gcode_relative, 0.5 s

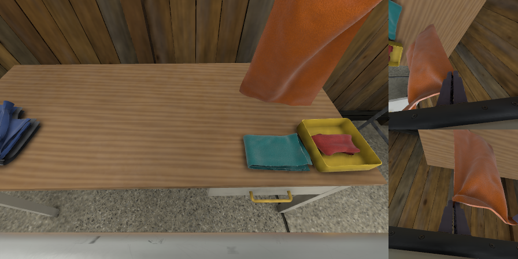R 545 -397 1295, 81 3 -59, -4 100 0, 5. L 589 -181 1296, 64 -28 -71, 68 65 35, 3. Base. Head 0 55. Camera 143 0 1351, 58 0 -81, 0 -100 0

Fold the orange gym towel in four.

T1 G91 G1 X-1.3 Y-0.6 Z0.6 A0.0 B0.0 C0.0 S2.8
T2 G91 G1 X-0.2 Y-1.1 Z-0.2 A0.0 B0.0 C0.0 S2.5
M100 (base) 0.3 -0.1 0.8
